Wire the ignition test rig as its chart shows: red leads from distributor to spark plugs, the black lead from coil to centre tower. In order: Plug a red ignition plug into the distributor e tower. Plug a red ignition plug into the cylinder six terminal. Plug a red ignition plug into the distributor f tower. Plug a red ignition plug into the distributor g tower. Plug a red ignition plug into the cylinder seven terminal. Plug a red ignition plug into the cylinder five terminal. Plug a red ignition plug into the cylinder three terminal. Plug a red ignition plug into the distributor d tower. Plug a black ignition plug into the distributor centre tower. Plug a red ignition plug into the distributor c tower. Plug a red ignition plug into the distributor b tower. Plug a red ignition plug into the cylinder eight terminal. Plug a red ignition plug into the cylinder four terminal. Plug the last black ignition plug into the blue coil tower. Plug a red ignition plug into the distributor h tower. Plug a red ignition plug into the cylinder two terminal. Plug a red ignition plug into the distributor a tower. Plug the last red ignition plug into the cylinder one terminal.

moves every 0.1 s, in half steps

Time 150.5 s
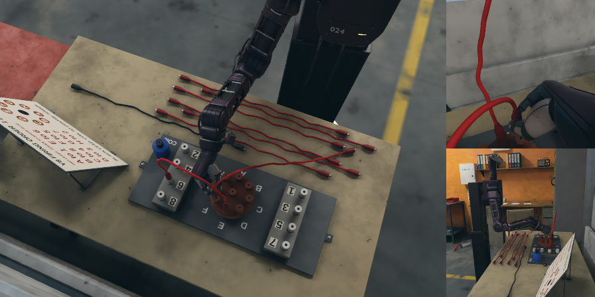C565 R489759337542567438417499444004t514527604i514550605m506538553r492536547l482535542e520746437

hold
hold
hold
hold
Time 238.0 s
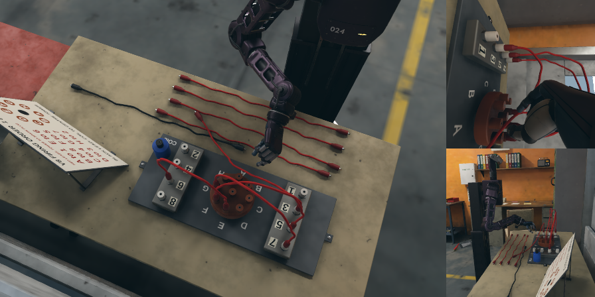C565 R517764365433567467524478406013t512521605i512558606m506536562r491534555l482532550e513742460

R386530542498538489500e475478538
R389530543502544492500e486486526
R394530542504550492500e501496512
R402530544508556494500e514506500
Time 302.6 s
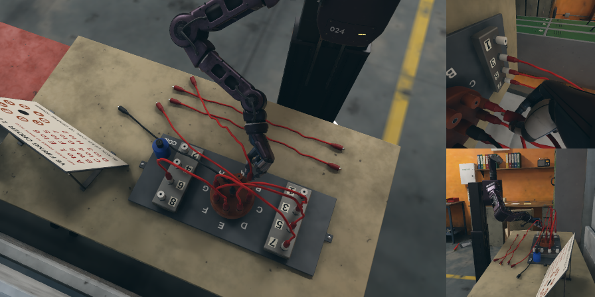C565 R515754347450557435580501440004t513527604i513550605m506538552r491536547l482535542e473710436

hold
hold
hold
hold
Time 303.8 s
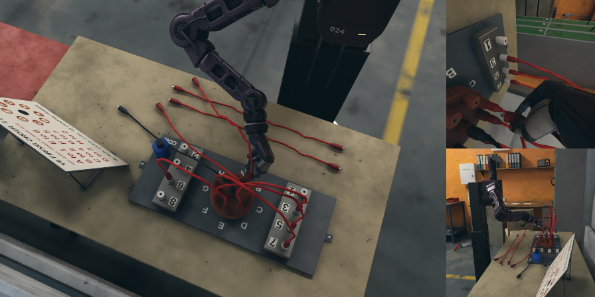C565 R515754347450557435580501440004t512527604i513550605m506538552r491536547l482535542e473710436

hold
hold
hold
hold
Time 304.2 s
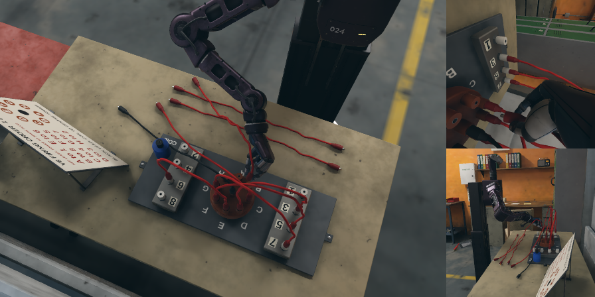C565 R515754347450557435580501440004t512527604i514550606m506538552r491536547l482535542e473710436

hold
hold
hold
hold
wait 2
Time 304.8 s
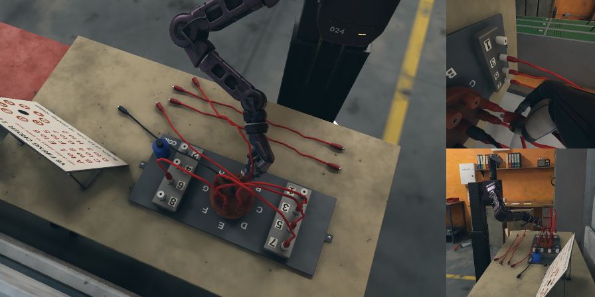C565 R515754347450557435580501440004t512527604i514550606m506538552r491536547l482535542e473710436

hold
hold
hold
hold
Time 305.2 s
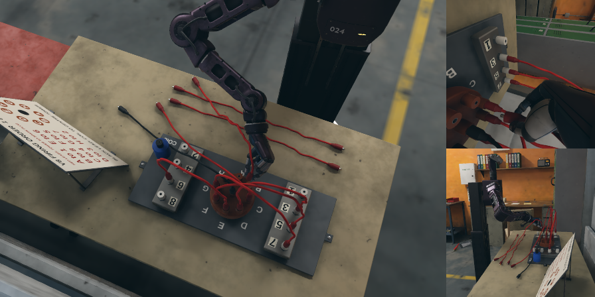C565 R515754347450557435580501440004t512527604i514550606m506538552r491536547l482535542e473710436

hold
hold
hold
hold
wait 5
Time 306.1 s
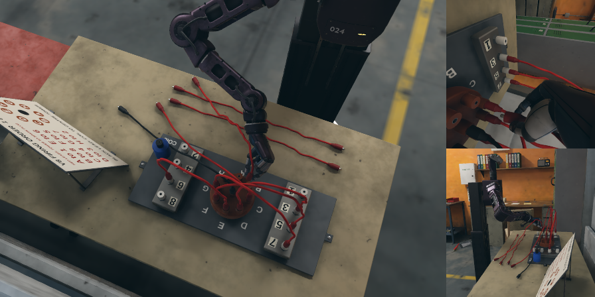C565 R515754347450557435580501440004t512527604i514550606m506538552r491536547l482535542e473710436

hold
hold
hold
hold
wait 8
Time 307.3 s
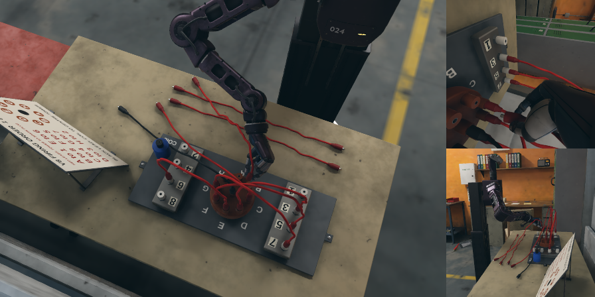C565 R515754347450557435580501440004t512527604i514550606m506538552r491536547l482535542e473710436

hold
hold
hold
hold
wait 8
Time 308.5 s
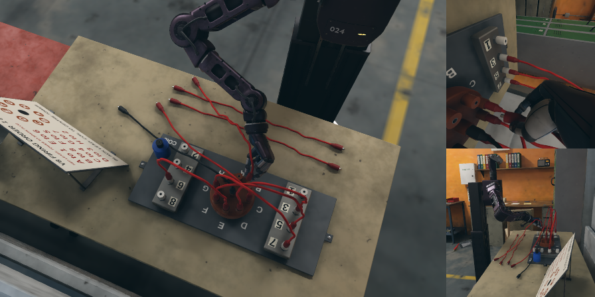C565 R515754347450557435580501440004t512527604i514550606m506538552r491536547l482535542e473710436

hold
hold
hold
hold
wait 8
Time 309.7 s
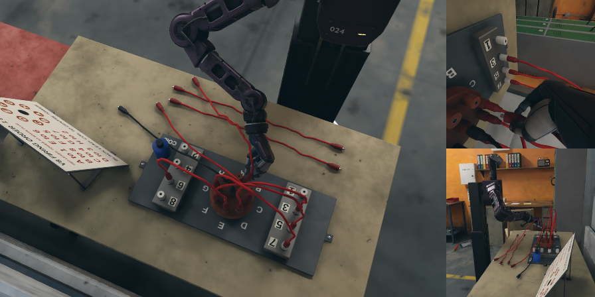C565 R515754347450557435580501440004t512527604i514550606m506538552r491536547l482535542e473710436

hold
hold
hold
hold
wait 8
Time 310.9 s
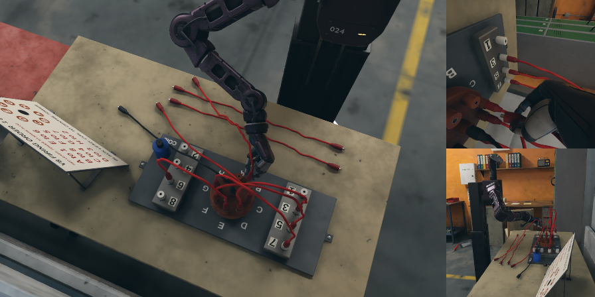C565 R515754347450557435580501440004t511527604i514550606m506538552r491536547l482535542e473710436

hold
hold
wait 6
R504506499
R506516501
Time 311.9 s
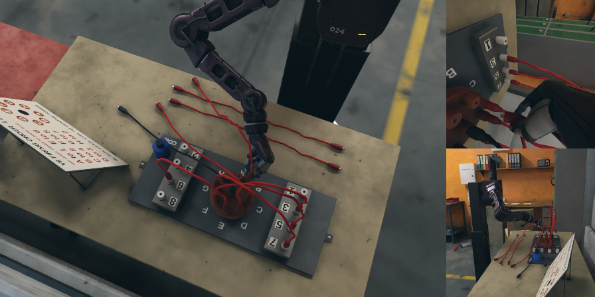C565 R515754347450557435580501440004t511527604i514550606m506538552r491536547l482535542e474711436

R506526501
R506532501
R507536503e510514501
R507536503
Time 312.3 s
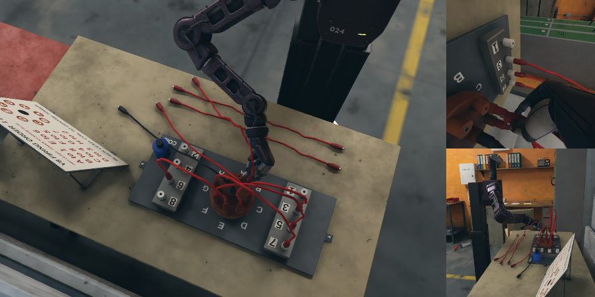C565 R516761347450557435580501440004t511527604i514550606m506538552r491536547l482535542e476714436

R504532502
R503526501
R503518501
R502514499502500499500
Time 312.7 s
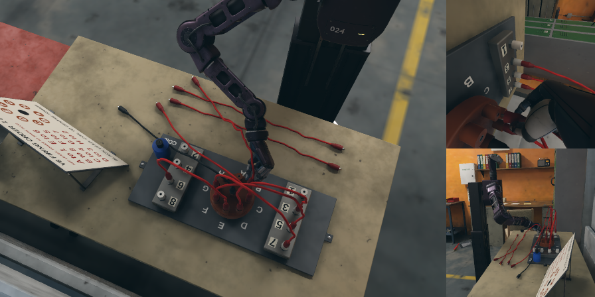C565 R516766348450557435580501440004t511527604i514550606m506538552r491536547l482535542e478717436

R499508498504500495500
R498502497507500488500
R496500498509500484500
R495498496511500483500
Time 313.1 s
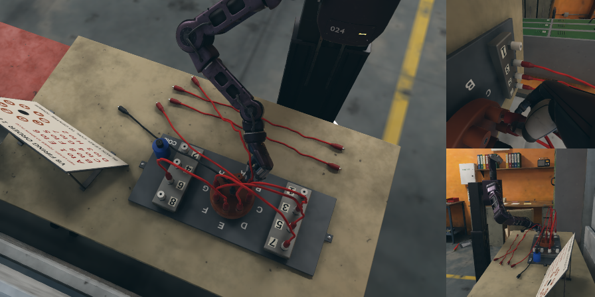C565 R516767347454563437580498440004t511527604i514550606m506538552r491536547l482535542e477715436

R495500496511500483500
R495500496507500486500
R499500498506500491500
hold
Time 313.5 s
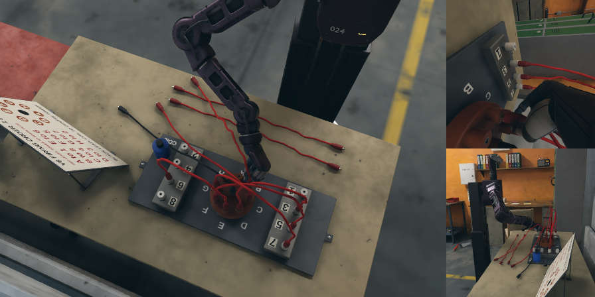C565 R515767347461571441579493440004t510527604i514550606m506538552r491536547l482535542e475712435

hold
hold
hold
hold
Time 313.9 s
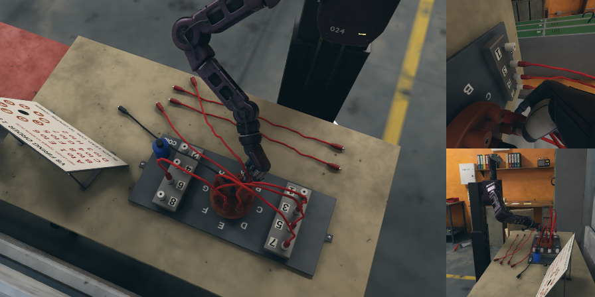C565 R515767347461571441579494440004t510527604i514550606m506538552r491536547l482535542e475712434

hold
hold
hold
hold
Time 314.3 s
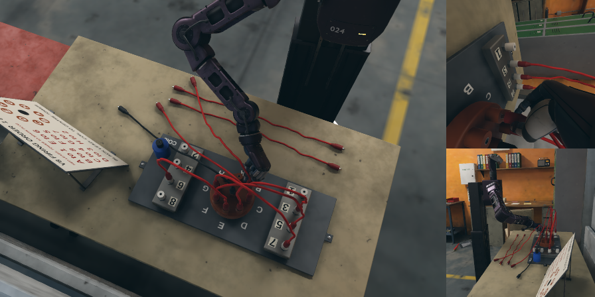C565 R515767347461571441579494440004t510527604i514550606m506538552r491536547l482535542e475712434

R500504500499500498500
R498508501499500496500t506532484i506466480
R497514502t507534483i507465479
R494520502i507465478
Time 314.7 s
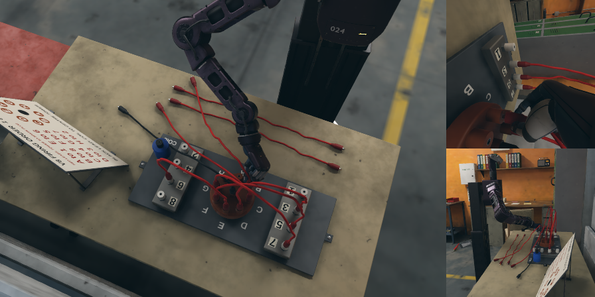C565 R515768347463571441579491440003t509528603i513550606m506538552r491536547l482535542e475713435

R492526503
R491528504
R488528503
R488520501
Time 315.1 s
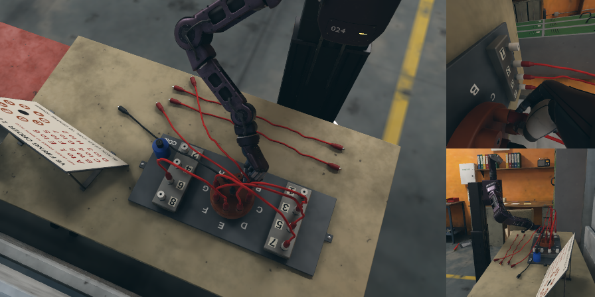C565 R514771347463571440580491440002t507529603i513551606m506538552r491536547l482535542e476714436

Rt510532483i508462477
hold
hold
hold
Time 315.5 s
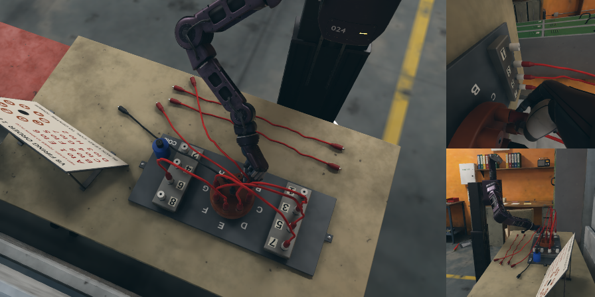C565 R514771348463571440580491440001t506531602i513553606m506538552r491536547l482535542e476714437

R492516498
Rt510530485
R496506498t509522490i506470485m500500502r500500501l500500501
R502496496t507505499i502488496m500499504r500499503l501499503
R502496496t506492502i500503499m499499508r500497506l501498506
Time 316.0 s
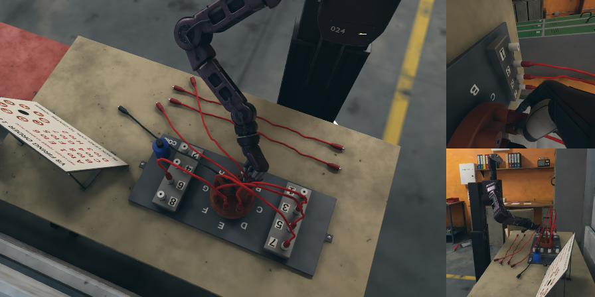C565 R514770347463571441579491440004t508528603i513552606m506537555r491535549l482534545e476714436

R502496499t506492501i500505499m499499505r500498507l500499504
R505494504t505492501i499506499
R512490511498500501500t502496501m500500502r500500502l500500502
R518486519t500499500i500501500r500500501
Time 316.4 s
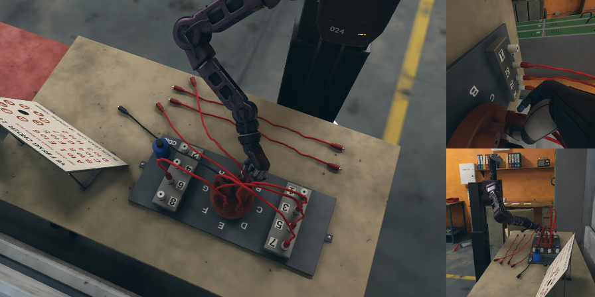C565 R515769349462571441579492440014t513520605i512558605m505536560r491534555l482533549e475714436

R521482527m500500502
R523478538499504498500
R524478551496510498500m500501501l501500501
R519482569493518497500e503504551
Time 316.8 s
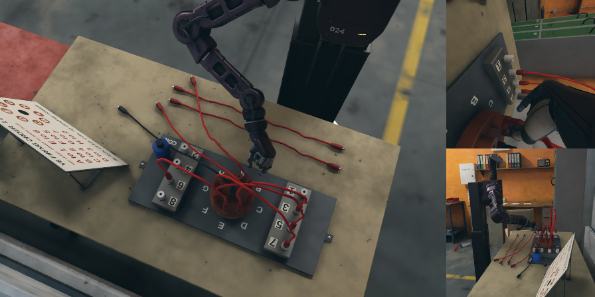C565 R519765358460571441576490436013t513521604i513558605m505536562r491533555l482533550e475713442

R511488582491528497500e506506563
R493498587489538495500
R477510585489546495500
R466520583491550494500
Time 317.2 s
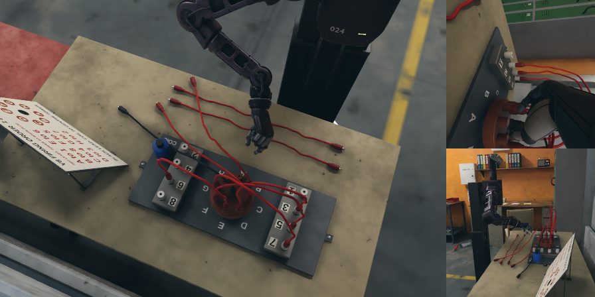C565 R516765375448569449556482419014t513521604i513558605m505537562r491534556l482533550e477715455

R462524580494552494500
R460526580497552495500
R459526575499554496500
R458524574501554494500e538514561
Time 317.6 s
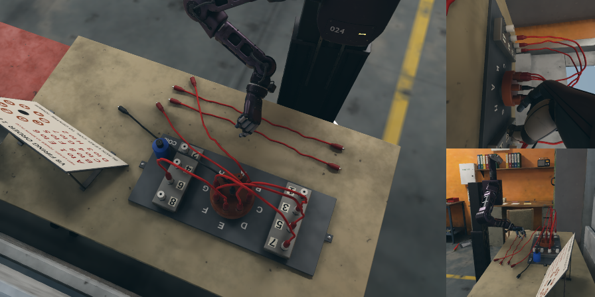C565 R507770392437571469523478405014t513521604i513558605m505537562r491534556l482533550e481716466

R458522571501554494500e554518574
R458522574504554495500e561516577
R455522573506554494500e564514570
R454522572506554494500e564510563
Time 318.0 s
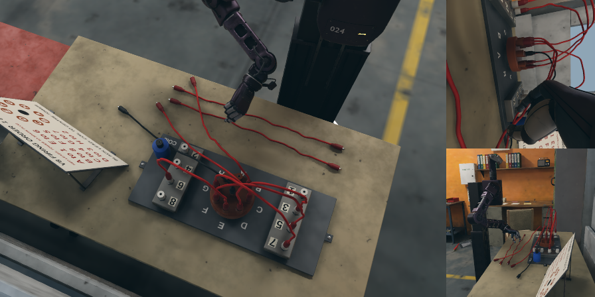C565 R498774407434575494486480403014t513521604i513558605m505537562r491534556l482533550e492719481

R451520571507556493500e568510558
R451518571508556494500e577512554
R448516571510554493500e587514550
R447514572510552493500e591514543
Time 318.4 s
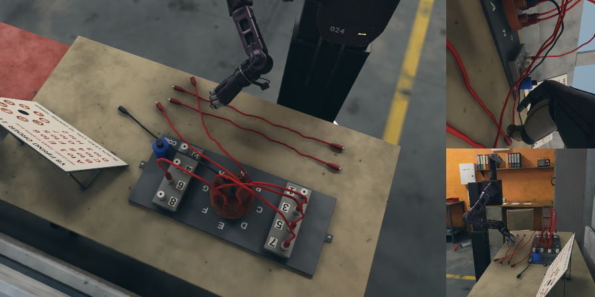C565 R487777422441577523450487414014t513521604i513558605m505537562r491534556l482533550e506721492

R445512573509552492500e592518530
R442510575509552492500e590522519
R442508575509552492500e584526504
R450504569507546493500e572528493
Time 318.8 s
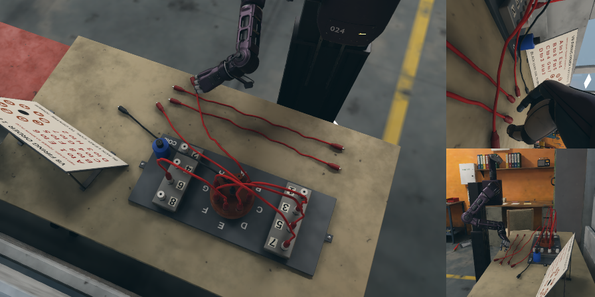C565 R476779438458578545423495437014t513521604i513558605m505537562r491534556l482533550e523724497

R461502557507538493500e558528483
R473502539507530496500e540528478
R487502523505522497500e524522479
R496500508502512499500e513514487
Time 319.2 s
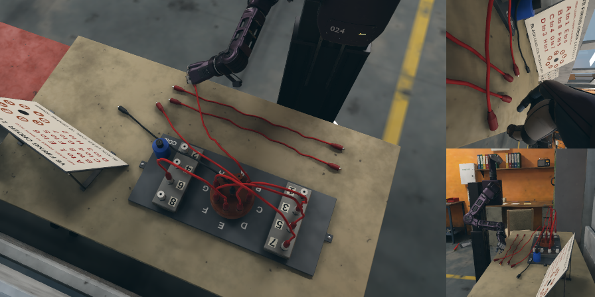C565 R471779446470578555412500452014t513521604i513558605m505537562r491534556l482533550e532729494

hold
hold
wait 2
R499500496
hold
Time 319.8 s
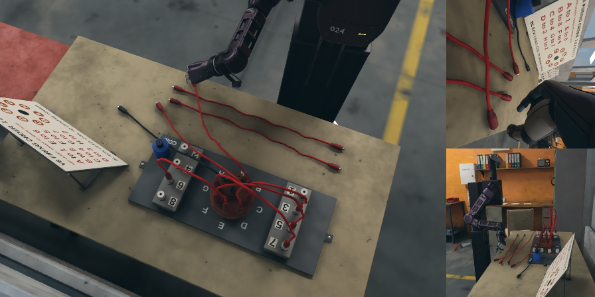C565 R471779446470578555412499453014t513521604i513558605m505537562r491534556l482533550e533730493

hold
hold
R498520504502500499500t500498500i500501500
R495542511
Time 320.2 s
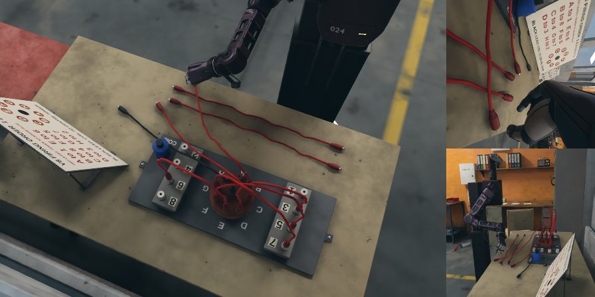C565 R470782447471578556412500453015t513520604i513558605m505537562r491534556l482533550e532730493

R495554511
R497552509
R499542506
R499528503
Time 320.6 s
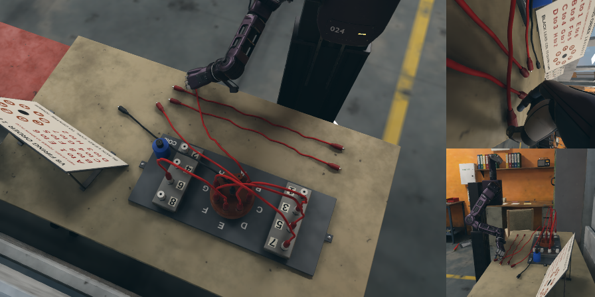C565 R469791449471578556412500453016t513519604i513559605m505537562r491534556l482533550e533732491

R501516502
hold
R502500499
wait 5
R500498500
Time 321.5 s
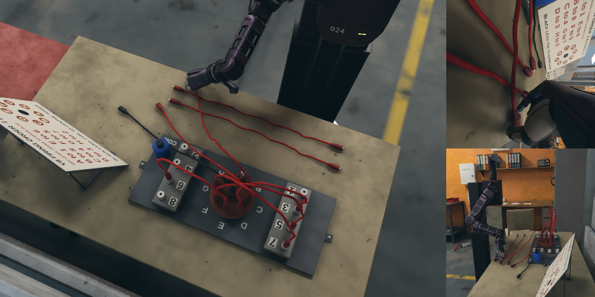C565 R469793449471578555412500453016t513519604i513559605m505537562r491534556l482533550e534732490

hold
hold
hold
Rt500505500i500496500
R501502497
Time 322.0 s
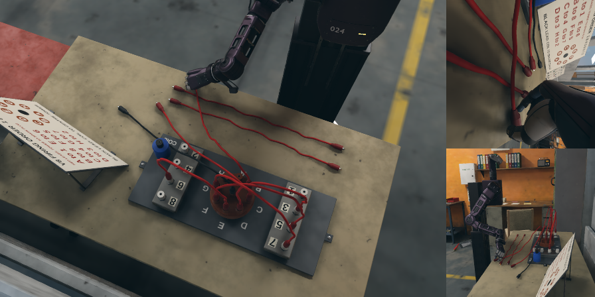C565 R469792449471578555412500453013t513521604i513557605m505537562r491534556l482533550e533732491

hold
Rt500504500i500496500
hold
Rt500504500i500496500
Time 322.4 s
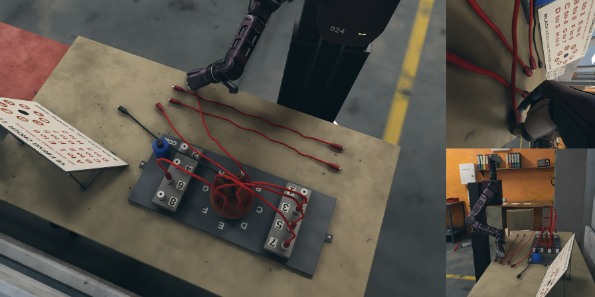C565 R469793449471578555412500453007t513525604i513554605m505537562r491534556l482533550e533732490

Rt499500500
Rt500509497i501491497m500500499r500500499l500500499
Rt502519493i503482493m500500497r500500497l500500498
Rt503526489i504477489
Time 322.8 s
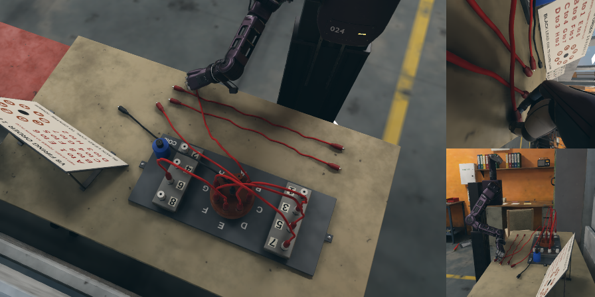C565 R469793449471578555412500453004t513527604i513551605m505537560r491533554l482533549e533732490

Rm500500497l501500498
Ri504477489m500500497r500500498l501500498
R503496498r500500498
R503488498t504524490m500500497r500500498l500500498
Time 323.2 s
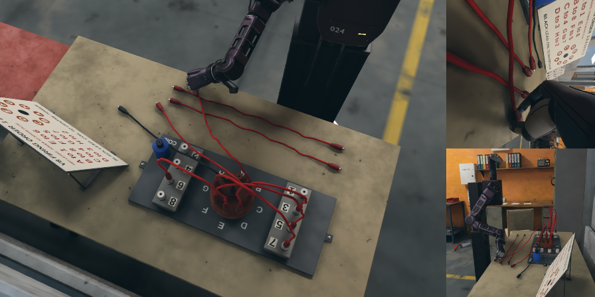C565 R469792449471578555412500453004t512528604i513551605m505537557r492533551l483533546e533732491

R501472494497498502500
R498456487489496505500m500500498r500500498l500500498e494482521
R493440471482492505500t504525489m500500498r500500498
R483426453477490506500
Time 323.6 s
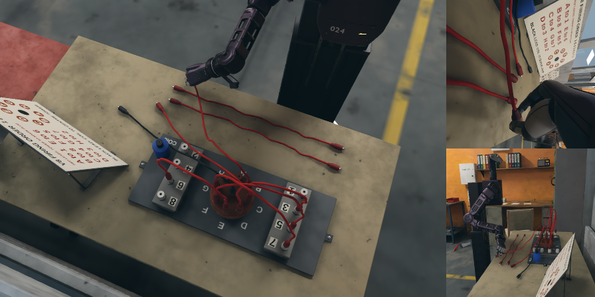C565 R468783445467582547414494450004t512528604i513551605m505537554r492533549l482533544e533729494

R473416434476488507500
R466414424476488507500
R462414415473488506500m500501499r500501499l500501499e446504483
R460418411470488506500e441504477
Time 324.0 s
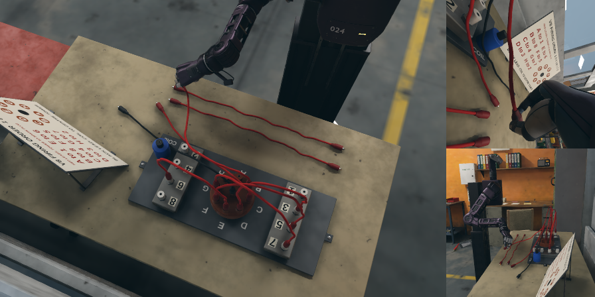C565 R461766429460587528418481446004t512528604i513551605m505538553r492534548l482534544e525729493

R459422407468488507500e441506470
R458426405467486505500e441508462
R459432402465484504500e442508460
R459438400463484503500r500501499l500501499e443508454
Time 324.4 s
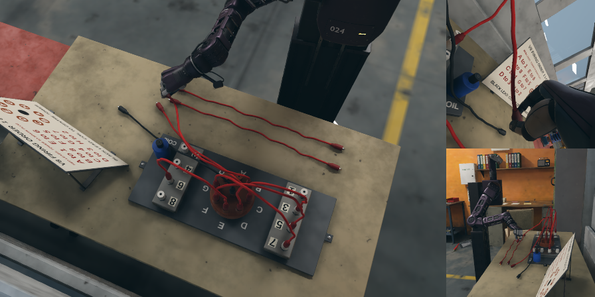C565 R452751409456590503425465444004t512528604i513551605m505538553r492534548l482534543e513730485

R462444396461484499500e445506450
R464450392459482496500e447506446
R463458387457480493500e449504442
R465470386458480487500t504524489r499501500e451502437
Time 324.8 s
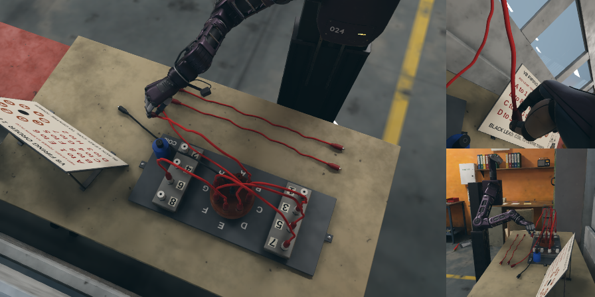C565 R445742386462588473430453447004t512528604i513551605m505538553r492535547l482535542e502731474

R467480382458480480500e450496432
R472490379461478473500e446488430
R475504377464476464500e439476427
R482520380470474455500
